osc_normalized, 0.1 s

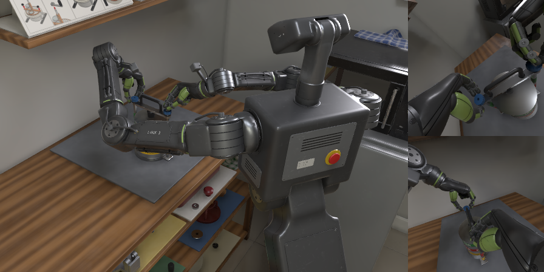R 434 243 234, 2 72 -70, 100 -2 1, 0, tips 16 41 124, 24 50 125, 6 48 123, -10 42 61, -21 41 55. L 566 331 217, 0 0 -100, -58 81 0, 30, tips 15 -24 124, 23 -69 125, 6 -70 125, -9 -41 64, -22 -40 58. Base. Camera -716 611 933, 76 -33 -56, -37 -93 5

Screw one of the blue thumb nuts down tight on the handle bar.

[0.000, 0.000, 0.000, 0.000, 0.000, 0.000, 0.99, 0.000, 0.000, 0.000, 0.000, 0.000, 0.000, 0.000, 0.000, 0.000, 0.000, 0.000, 0.000, 0.000, 0.000, 0.000, 0.000, 0.000, 0.000, 0.003, 0.004, 0.256, 0.35, 0.000, 0.000, 0.000, 0.000, 0.000, 0.000, 0.000, 0.000, 0.000, 0.000, 0.002, 0.008, 0.003, 0.003, 0.006, 0.000, 0.000, 0.000]
